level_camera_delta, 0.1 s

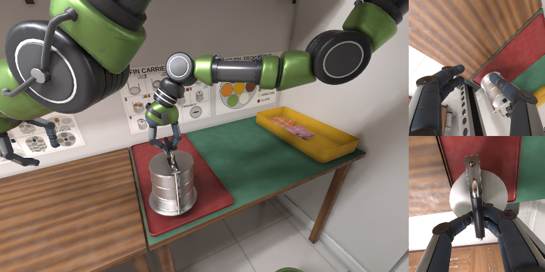R -124 321 485, 0 100 0, 93 0 36, 0, tips 0 -3 141, 12 0 144, -12 0 144. L -434 268 411, 19 97 18, 42 -25 87, 45, tips 0 32 146, 12 -30 147, -12 -30 147. Base. Camera 570, -2 50 87, 100 4 0

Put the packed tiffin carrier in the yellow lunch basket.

R524482520500504500500t500524483i500478486m500478486 L501500500500500500501t500500500i500500500m500499500 B500500500
